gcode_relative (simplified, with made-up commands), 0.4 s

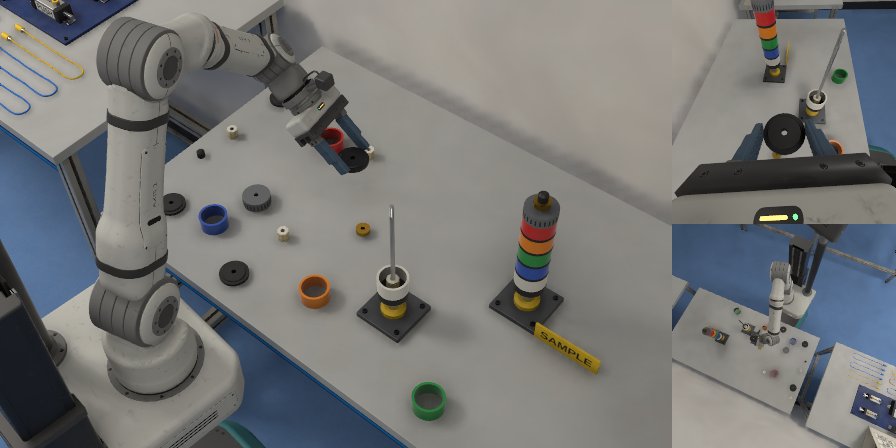R 527 2 1019, 19 -68 -71, -96 -27 0, 58. Base. Camera -240 -897 2194, 41 51 -75, 74 -67 -6

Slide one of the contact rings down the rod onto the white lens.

G91 G1 X-24.7 Y-66.5 Z55.5 A0.0 B0.0 C0.0 S46.9
